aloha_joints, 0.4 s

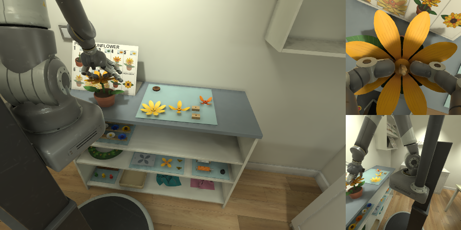R joints -33 18 -1 133 -4 8 84, 475 252 165, 33 19 -93, 61 -79 6, 20, tips 0 -24 158, 30 97 176, 0 20 160, -30 99 175. Torso joints 857. Base. Camera -149 -453 608, 72 31 -62, 44 -90 5
[-0.575, 0.319, -0.024, 2.323, -0.076, 0.133, 1.464, 0.13, 0.000, -0.024, 0.158, 0.030, 0.097, 0.176, 0.000, 0.020, 0.160, -0.030, 0.099, 0.175, 0.857, 0.000, 0.000, 0.000]

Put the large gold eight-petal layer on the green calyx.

[-0.566, 0.216, -0.020, 2.309, -0.109, 0.270, 1.409, 0.18, 0.000, -0.027, 0.158, 0.030, 0.112, 0.167, 0.000, 0.023, 0.160, -0.030, 0.113, 0.166, 0.857, 0.000, 0.000, 0.001]
